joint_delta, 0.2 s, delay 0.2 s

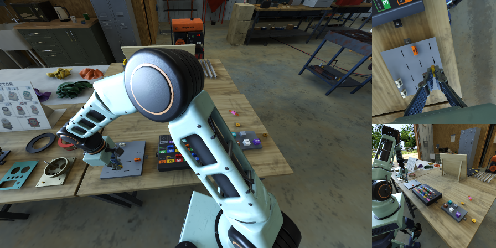R joints -61 41 30 93 -25 52 -14, 103 532 84, 0 1 -100, -91 -41 -1, 8. Torso joints 375. Base. Camera -7 159 657, 61 20 -77, 31 -95 0

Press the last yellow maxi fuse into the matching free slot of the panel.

R621398522648532453426492 B500500500
